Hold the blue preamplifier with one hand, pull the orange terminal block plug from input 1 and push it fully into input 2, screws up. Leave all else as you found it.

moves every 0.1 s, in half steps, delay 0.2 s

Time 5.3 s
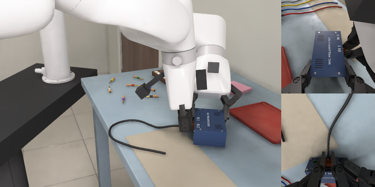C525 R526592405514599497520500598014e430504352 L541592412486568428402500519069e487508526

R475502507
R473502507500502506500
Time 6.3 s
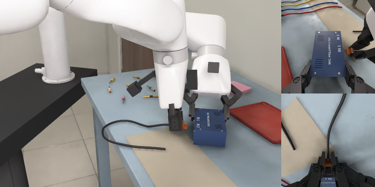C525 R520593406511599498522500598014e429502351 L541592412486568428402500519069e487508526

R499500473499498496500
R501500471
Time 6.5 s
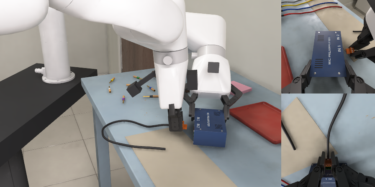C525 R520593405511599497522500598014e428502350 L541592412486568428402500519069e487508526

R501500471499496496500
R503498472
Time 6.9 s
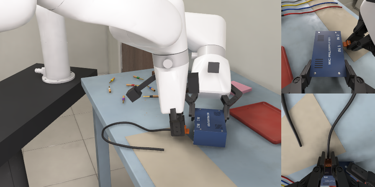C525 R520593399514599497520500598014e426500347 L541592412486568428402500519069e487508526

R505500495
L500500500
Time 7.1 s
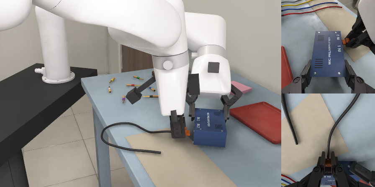C525 R521592398514599497519500598014e426500347 L541592412486568428402500519069e487508526

hold
hold
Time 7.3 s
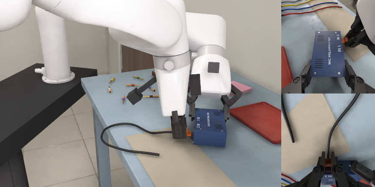C525 R521593398514599497520500598014e426501347 L541592412486568428402500519069e487508526

R504500499499500498500
R508500498
R508500498499500498500
R506500500
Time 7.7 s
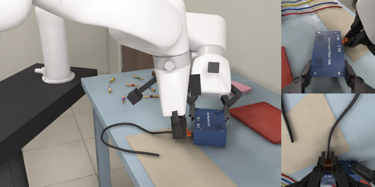C525 R522593398515599497520500598014e426501347 L541592412486568428402500519069e487508526

R504500501 L498500501500502500500
R508500498 L498502501
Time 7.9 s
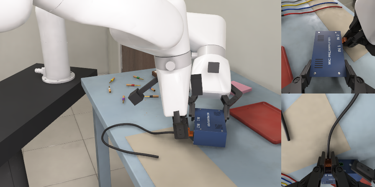C525 R522592398515599497520500598014e426501347 L541592412486568428402500519070e487508526

R512498497499500498500 L494504500501504502500
R515498494 L489506499501506502500
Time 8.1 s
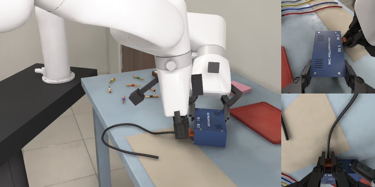C525 R523593398515599497520500598014e427501347 L541592412486568428402500519069e487508526

R521498493501502496500 L485510498501510504500
R524498490 L478512495503512503500
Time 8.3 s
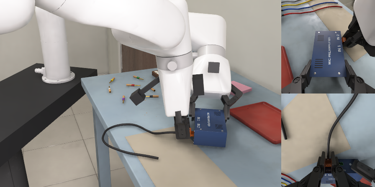C525 R523593398515599497519500598014e427501347 L541592412486568428402500520069e487508526

R526496487 L476514494503514505500
R526496487499502496500 L471516493
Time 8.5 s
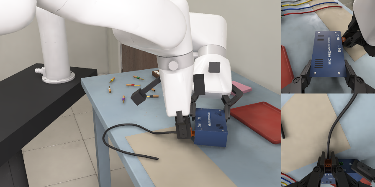C525 R524593398515599497519500598014e427502347 L542592412485568428402500520070e487509526

R526496487 L469516493503514505500
R522496488498502494500
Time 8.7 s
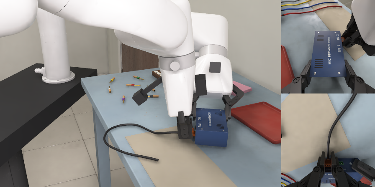C525 R525593398515599497519500598014e428503348 L542592412485568429402500521070e487509526

hold
hold
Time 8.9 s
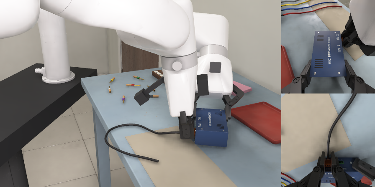C525 R525593398515599497520500598014e428503348 L542592412484569429402499521070e487509526

R513498488499500496500 L474512494501508504500
R508498490499498496500 L480508495501504502500
R500498494499498498500 L485506498500502500500
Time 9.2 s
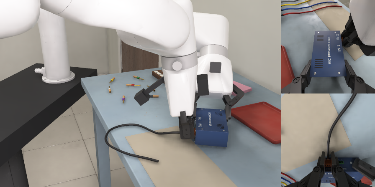C525 R526593398515599497520500598014e428503348 L542592412484569429402500521070e487509526

R495500495 L491504496500500500500
R493500498500500500500 L496502499499500498500
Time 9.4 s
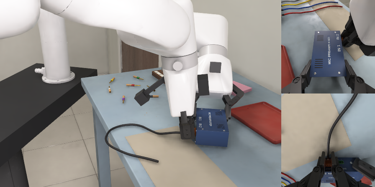C525 R526593397516599497518500598014e428502348 L542592412486568429402500519070e487508526

R492500500 L502502499499498498500e497494497
R492500502499500502500 L502502501
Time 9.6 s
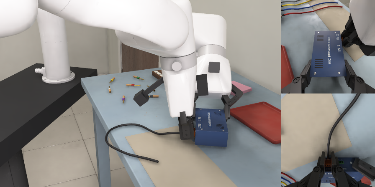C525 R525593397516599497518500598014e427502347 L541592412486568428402500519070e487508526

hold
hold
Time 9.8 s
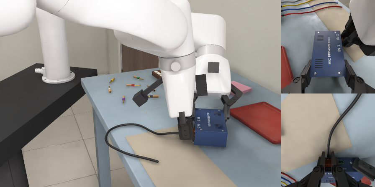C525 R525593397516599497518500598014e427502347 L541592412486568428402500519070e487507526

R499500502500500500536 L505502503500498500519
R502500501 L502502501500500500500
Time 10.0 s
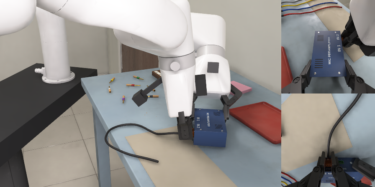C525 R524592397515599496518501598014e427502348 L541592412486568428402500519070e487507526

R504500499
R503498497
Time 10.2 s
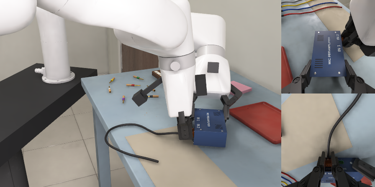C525 R524593397515599496518501598024e427502348 L541593412486568428402500519079e487508526

R496494499 L499492504
R494482500 L501482510
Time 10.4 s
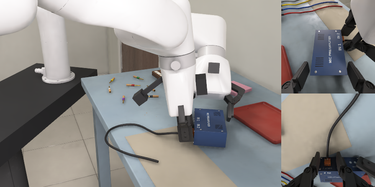C525 R525592397515599496518501598050e427502348 L541592412486568428402500519089e487508526

R487466499 L505464519
R483454496 L504452524
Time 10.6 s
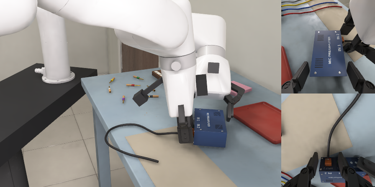C525 R524592397515599496518501598050e427501348 L541592413486568428402500519089e486507527

R477440498 L504440532
R475434500e468466490 L505434534
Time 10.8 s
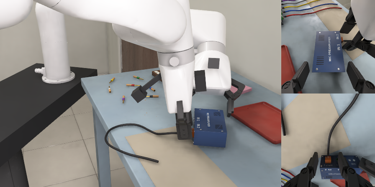C525 R523588396516599496518501598050e424498347 L541588414486568428402500519089e485504529

R477438498 L506438531
R481448497 L505450526
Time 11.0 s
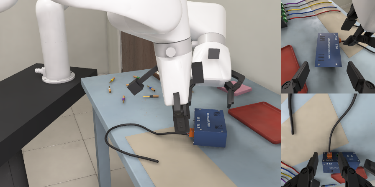C525 R521582397516599496518501598050e421495346 L542582418486568428402500519089e482500532

R485462498 L503462520e484478508
R488472501 L504470515
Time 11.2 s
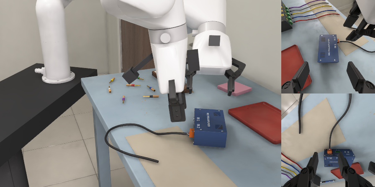C525 R519576396516599496518501598050e419492346 L542576421486568428402500519089e480498533

R493488498 L502486508
hold
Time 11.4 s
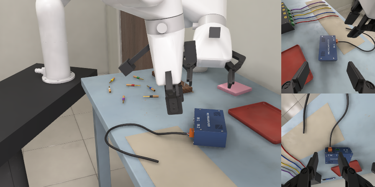C525 R517572396516599496518501598050e417490346 L543572423486568428402500519089e479496534

R500498500 L501500502
hold
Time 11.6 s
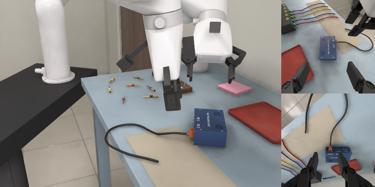C525 R517571396516599496518501598050e417490346 L543571423486568428402500519089e478495534

hold
hold
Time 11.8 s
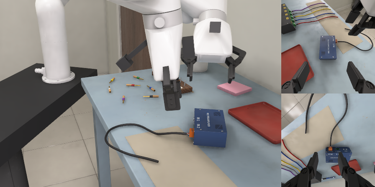C525 R517571396515599496518501598050e417490346 L543571423486568428402500519089e478495534

hold
hold
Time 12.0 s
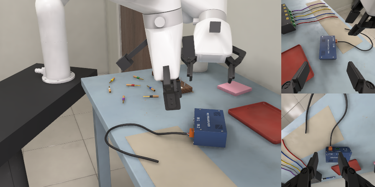C525 R517571396515599496518501598050e417490346 L543571423486568428402500519089e478495534

hold
hold
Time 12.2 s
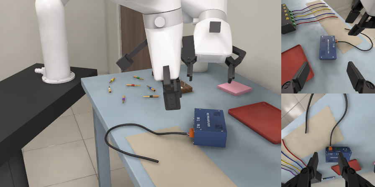C525 R517571396515599496518501598050e417490346 L543571423486568428402500519089e478495534

hold
hold
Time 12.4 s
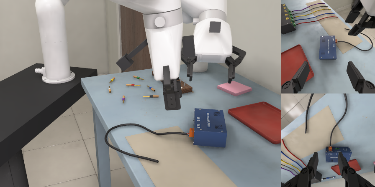C525 R517571396515599496518501598050e417490346 L543571423486568428402500519089e478495534

hold
hold
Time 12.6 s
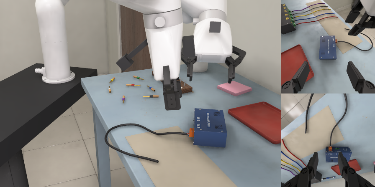C525 R517571396515599496518501598050e417490346 L543571423486568428402500519089e478495534

done
